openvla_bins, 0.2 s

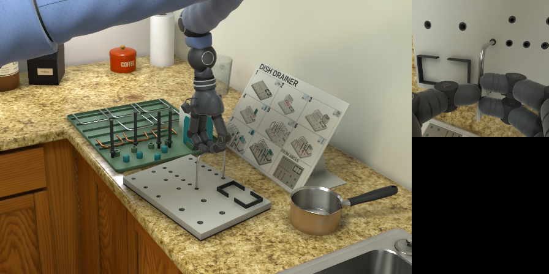R 16 40 1588, 10 96 26, -64 -14 76, 0, tips 0 -12 158, 15 9 160, -15 9 160. Base. Camera 839, 4 -90 -43

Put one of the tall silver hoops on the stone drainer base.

128 130 129 128 128 128 0 128 128 128 128 128 128 128 128 128 128 128 128
